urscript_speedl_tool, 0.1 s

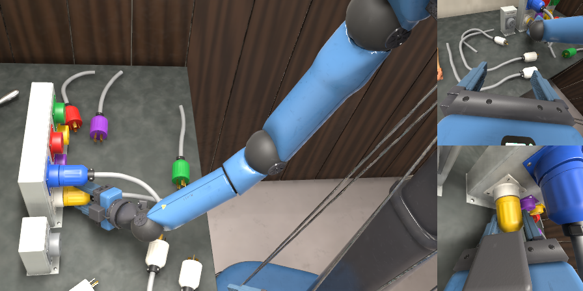R -186 1043 610, -78 36 51, -7 -86 50, 50. L 156 919 296, -78 50 37, 46 7 89, 94. Base. Camera 1909, 12 78 61, 99 -16 0

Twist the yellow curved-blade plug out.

speedl(in_tool([0.006, 0.007, 0.006, -0.03, -0.04, -0.11]), a=5) # right
rq_move(150) # right
speedl(in_tool([0.000, 0.000, 0.000, 0.00, 0.00, 0.00]), a=5) # left
rq_move(0) # left
set_base([0.000, 0.000, 0.00])
